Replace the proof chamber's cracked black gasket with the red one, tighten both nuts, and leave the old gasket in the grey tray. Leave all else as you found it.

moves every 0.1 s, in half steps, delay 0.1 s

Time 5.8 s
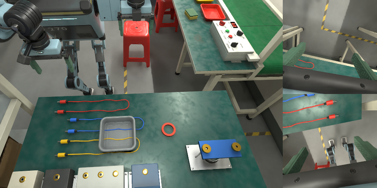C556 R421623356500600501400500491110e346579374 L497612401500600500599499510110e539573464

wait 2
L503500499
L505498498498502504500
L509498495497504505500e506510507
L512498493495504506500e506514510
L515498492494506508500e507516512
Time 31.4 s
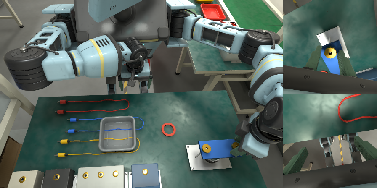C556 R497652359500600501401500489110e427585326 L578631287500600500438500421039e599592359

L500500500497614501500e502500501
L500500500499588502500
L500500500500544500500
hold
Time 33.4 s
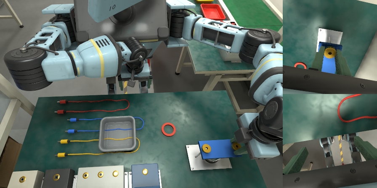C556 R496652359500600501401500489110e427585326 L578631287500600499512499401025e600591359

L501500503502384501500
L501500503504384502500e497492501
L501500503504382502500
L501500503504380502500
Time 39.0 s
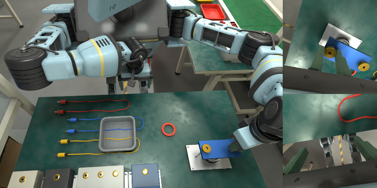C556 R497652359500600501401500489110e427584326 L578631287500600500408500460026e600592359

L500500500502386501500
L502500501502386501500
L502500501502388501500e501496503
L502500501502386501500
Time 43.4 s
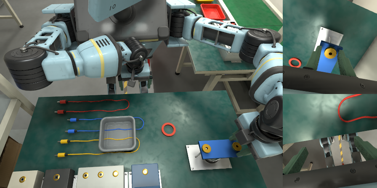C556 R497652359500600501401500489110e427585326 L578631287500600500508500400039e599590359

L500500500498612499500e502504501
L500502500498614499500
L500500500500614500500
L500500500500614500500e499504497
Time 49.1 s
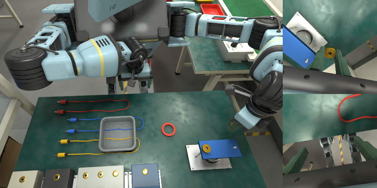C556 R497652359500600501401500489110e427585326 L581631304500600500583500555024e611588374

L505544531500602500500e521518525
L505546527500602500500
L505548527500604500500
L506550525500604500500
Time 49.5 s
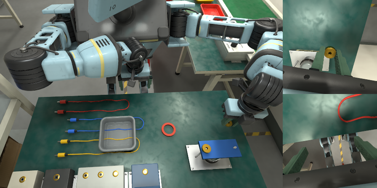C556 R496652359500600501401500489110e427585326 L583641311500600500598500481024e616593379

L505546522498602499500e515522520
L503540521498600499500e514514522
L504540520500592500500e510514516
L504542515500582500500
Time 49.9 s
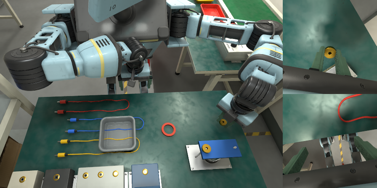C556 R497652359500600501401500489110e427585326 L583651316500600500558500419024e619599384

L503538508500574500500
L499528502498566499500
L500514500498540499500
L500504500500514500500
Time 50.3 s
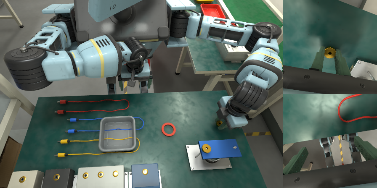C556 R497652359500600501401500489110e427585326 L584658318500600500510500401024e620602385

hold
hold
L500502500500500500500
L500506500
L500510500
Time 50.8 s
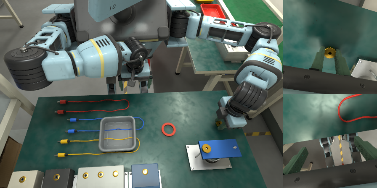C556 R497652359500600501401500489110e427585326 L584659318500600500508500400024e620603385

L500512500
L500512500
L500510500
L500500500
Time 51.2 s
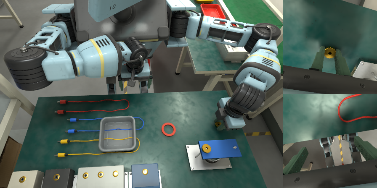C556 R496652359500600501401500489110e427585326 L584660318500600500508500400024e621603385

hold
hold
hold
hold
hold
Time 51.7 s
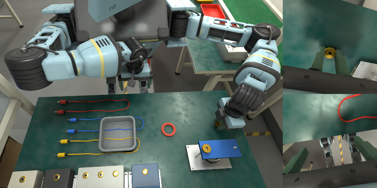C556 R496652359500600501401500489110e427585326 L584660318500600500508500400024e621603385

L500500500500500500518
hold
hold
hold
L500496500500510500500
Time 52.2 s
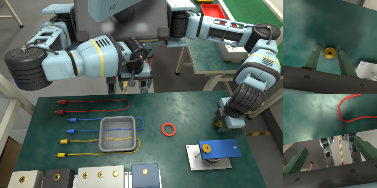C556 R497652359500600501401500489110e427585326 L584660318500600500508500400042e621603385

L500486500500530500500
L500478500500546500500
L500474500500556500500
L497464496500554500500
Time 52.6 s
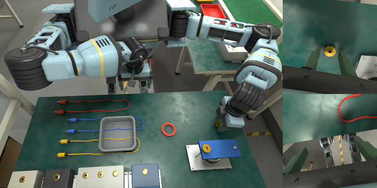C556 R497652359500600501401500489110e427585326 L584658318500600500488500401042e621603385

L490446489500540500500e492478489
L481428480498532499500e482464474
L472420471500538500500
L462420462500544500500
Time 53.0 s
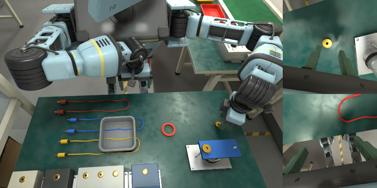C556 R497652359500600501401500489110e427585326 L582647315500600500456500410042e619599382

L457426455500548500500
L451436448500550500500
L443454442500548500500
L436466434498546499500e435474436
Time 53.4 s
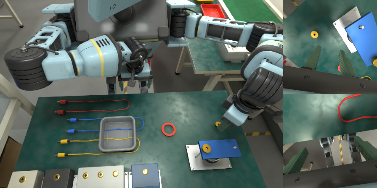C556 R497652359500600501401500489110e427585326 L573630305499600500428500431042e610592371

L435474432498546499500e428474437
L437484433498552499497
L447502444498562499500
L461518457498566499500
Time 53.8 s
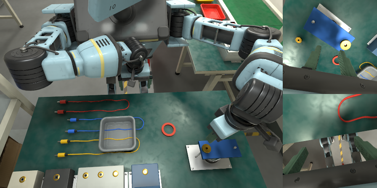C556 R496652359500600501401500489110e427585326 L559624291500600500408500462039e595587357

L481526480499554502500
L496526494499540502500
L502528501498534499500
L502522501498528499500e507504503
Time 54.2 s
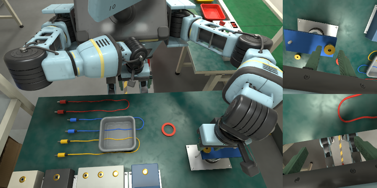C556 R497652359500600501401500489110e427585326 L554629285500600501400500502039e589591351

L500512500500514500500
L500502500
hold
hold
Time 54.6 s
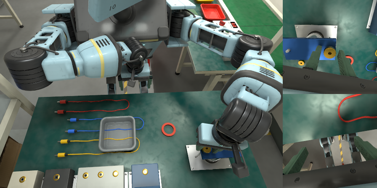C556 R497652359500600501401500489110e427585326 L554632285500600500401500514039e590591352

L500500500500500500461
hold
hold
hold
L500500500500482500500
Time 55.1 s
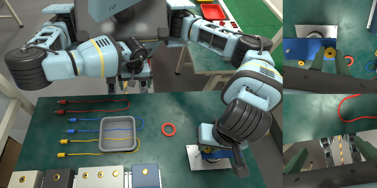C556 R497652359500600501401500489110e427585326 L554632285500600500401500514025e590591352

L500500500500440500500
L500500500500404500500
L500500500500390500500e501494503
L500500500502388501500
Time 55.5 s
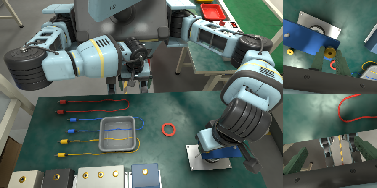C556 R496652359500600501401500489110e427585326 L554632285500600500406500466025e590591352

L500500500502388501500e498486504
L502500501502390501500
L502500501501390498500
L502500501503390499500
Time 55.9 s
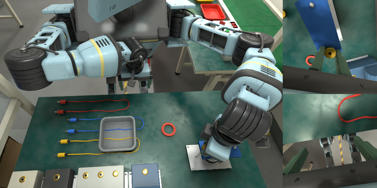C556 R496652359500600501401500489110e427585326 L554632285499600500462500408025e590589352

L502500501502388501500e499492502
L501500503502388501500
L499500502502388501500e500490504
L499500502502390501500
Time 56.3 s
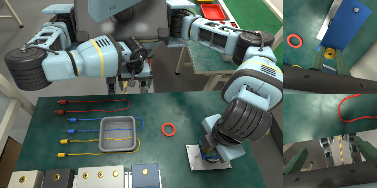C556 R497652359500600501401500489110e427585326 L554632285500600499543500410024e590588353

L499500502502390501500e498488504
L499500502502390501500
L499500502502390501500
L499500502504388502500e495486502
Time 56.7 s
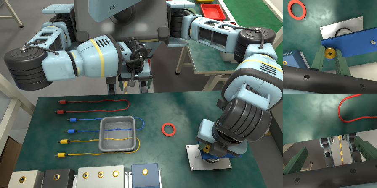C556 R497652359500600501401500489110e427585326 L554632285500600499595499470024e590586353

L499500502504388502500
L499500502502390501500
L499500502502390501500
L499500502502388501500e496488503
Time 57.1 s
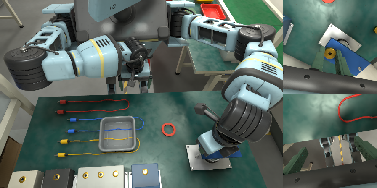C556 R497652359500600501401500489110e427585326 L554632285500600500586500550024e589584354

L499500502502388501500
L499500502502390501500e496484505
L499500502502390501500
L499500502502388501500
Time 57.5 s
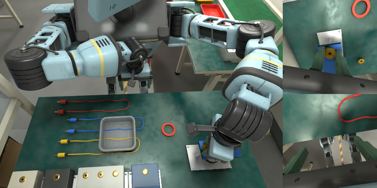C556 R497652359500600501401500489110e427585326 L554632285500600500521500598024e588581354

L499500502502390501500e494486504
L499500502502406501515
L499500502502450501500
L499500502500484500500
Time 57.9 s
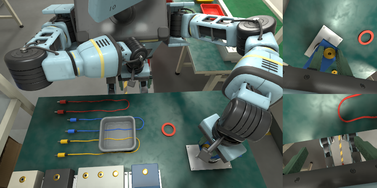C556 R496652359500600501401500489110e427585326 L554632285500600500451500587037e587578355

L500500500500498500500
L500500500500520500500
L500500500500566500500
L500500500500602500500e504510497
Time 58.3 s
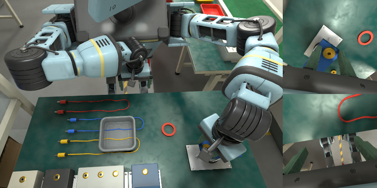C556 R497652359500600501401500489110e427585326 L554632285500600500460500591039e587578355

L501500498500616500500
L501500498498620499500
L500502500498620499500e505512498
L500500500500620500500
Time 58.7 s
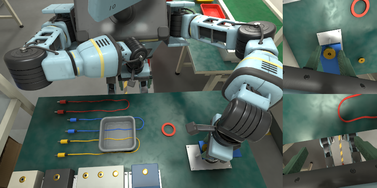C556 R496652359500600501401500489110e427585326 L554632285500600500543500590039e588582354

L500498500500622500500e502512496
L500500500500620500500
L500500500498620499500e503508499
L500502500498620499500
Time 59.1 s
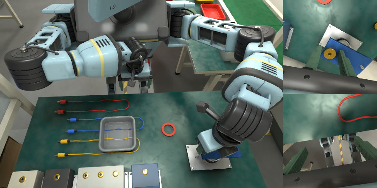C556 R497652359500600501401500489110e427585326 L554632285500600500598500522039e589584353

L500500500500618500500
L500500500500620500500e501506498
L500500500500620500500
L500498500500618500500
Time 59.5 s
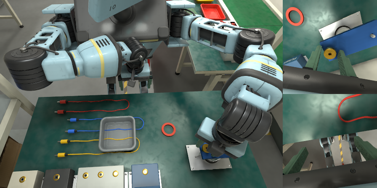C556 R497652359500600501401500489110e427585326 L554632285500600500578500437039e589586353

L500502500500618500500e503512499
L500500500497618501500
L500500500497620501500e503506499
L502500501498620499500
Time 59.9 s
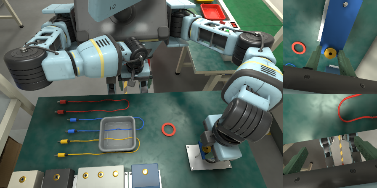C556 R497652359500600501401500489110e427585326 L554632285499600500500500400039e590589352

L500500500498620499500e499502497
L500500500500618500500
L500500500500620500500
L500502500498620499500e501506498
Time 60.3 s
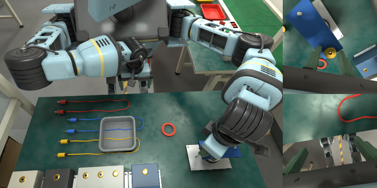C556 R496652359500600501401500489110e427585326 L554631285500600500422500437039e590590352

L500500500498618499500
L500498500498600499500
L500500500500558500500
hold
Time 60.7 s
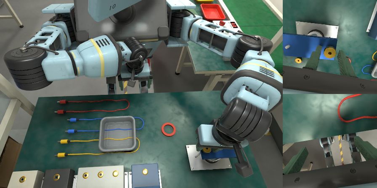C556 R497652359500600501401500489110e427585326 L554632285500600500401500510039e590592352

hold
L500500500500500500461
hold
hold
